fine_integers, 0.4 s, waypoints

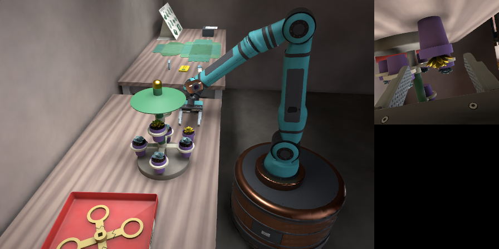R 554 -67 78, 31 88 -37, -94 33 0, 77. Base. Camera 779 913 747, -18 -81 -56, -97 22 -1
55352,-6703,7771,-11783,16663,8015,7732,0,0,0

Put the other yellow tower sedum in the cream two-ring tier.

56565,-3082,6262,-11775,16645,8022,7732,-3,-5,-1
